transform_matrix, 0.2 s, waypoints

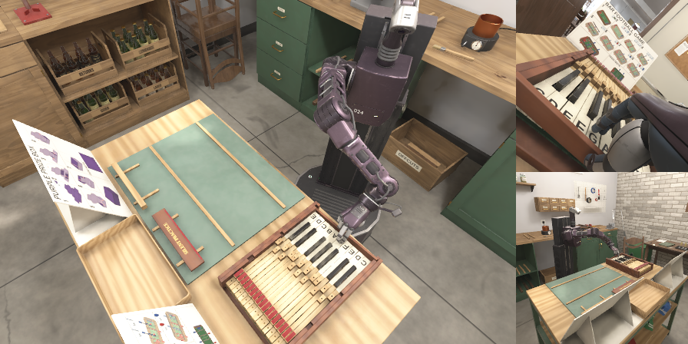R 577 64 65, 23 -13 -96, 85 -45 26, 29, tips 12 22 105, 21 60 109, 10 66 109, -8 34 52, -17 30 49. Base. Camera 1112 -6 967, -57 -25 -78, -41 91 0
matrix: 0.466 0.855 0.229 0.577 0.885 -0.447 -0.132 0.064 -0.010 0.265 -0.964 0.065; gripper: 0.029; thumb: 0.012 0.022 0.105; index: 0.021 0.060 0.109; middle: 0.010 0.066 0.109; ring: -0.008 0.034 0.052; little: -0.017 0.030 0.049
base: 0.000 0.000 0.000

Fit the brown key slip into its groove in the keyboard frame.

matrix: 0.465 0.820 0.334 0.577 0.885 -0.428 -0.184 0.064 -0.008 0.381 -0.925 0.051; gripper: 0.033; thumb: 0.012 0.025 0.104; index: 0.022 0.070 0.109; middle: 0.010 0.072 0.109; little: -0.016 0.031 0.049
